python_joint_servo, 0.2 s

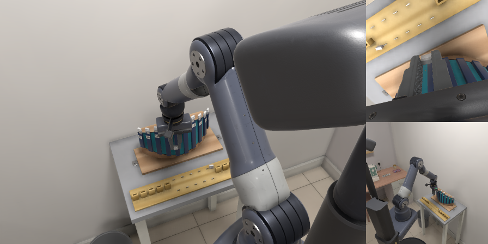R joints 15 43 89 0 48 21, 502 -120 167, 0 0 -100, 59 80 0, 16. Torso joints 583. Base. Camera -66 370 976, 53 -50 -68, -71 -70 -4
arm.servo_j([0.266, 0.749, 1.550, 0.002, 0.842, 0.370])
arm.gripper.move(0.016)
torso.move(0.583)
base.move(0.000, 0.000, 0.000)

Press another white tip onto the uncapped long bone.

arm.servo_j([0.270, 0.760, 1.380, 0.001, 1.001, 0.401])
arm.gripper.move(0.000)
